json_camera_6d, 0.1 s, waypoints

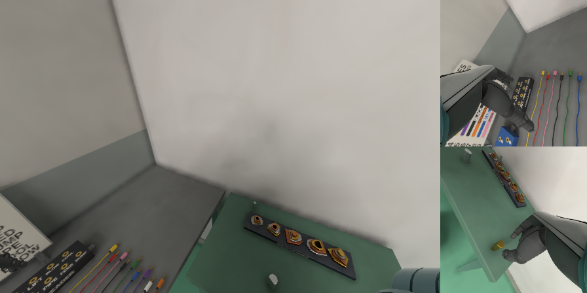R 502 546 289, 0 87 50, 3 -50 87, 19, tips 15 23 124, 15 71 126, 6 43 74. L -471 319 314, 0 87 50, 42 45 -79, 96, tips 15 12 123, 21 -106 124, 4 -106 125. Base. Head -25 30. Camera 690, 0 -87 -50
{"right": {"position": [0.502, 0.546, 0.289], "rotation": [-1.000, -0.015, 0.023, 0.027, -0.495, 0.868], "gripper": 0.019, "thumb": [0.015, 0.023, 0.124], "index": [0.015, 0.071, 0.126], "middle": [0.006, 0.043, 0.074]}, "left": {"position": [-0.471, 0.319, 0.314], "rotation": [0.907, -0.210, 0.365, 0.421, 0.453, -0.786], "gripper": 0.096, "thumb": [0.015, 0.012, 0.123], "index": [0.021, -0.106, 0.124], "middle": [0.004, -0.106, 0.125]}, "base": [0.000, 0.000, 0.000], "head": [-0.435, 0.523]}

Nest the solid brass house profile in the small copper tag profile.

{"right": {"position": [0.495, 0.555, 0.295], "rotation": [-1.000, -0.007, 0.011, 0.013, -0.500, 0.866], "gripper": 0.013, "thumb": [0.015, 0.027, 0.125], "index": [0.015, 0.065, 0.126], "middle": [0.006, 0.043, 0.074]}, "left": {"position": [-0.470, 0.318, 0.314], "rotation": [0.907, -0.210, 0.365, 0.421, 0.453, -0.786], "gripper": 0.096, "thumb": [0.015, 0.012, 0.123], "index": [0.021, -0.106, 0.124], "middle": [0.004, -0.106, 0.125]}, "base": [0.000, 0.000, 0.000], "head": [-0.433, 0.525]}
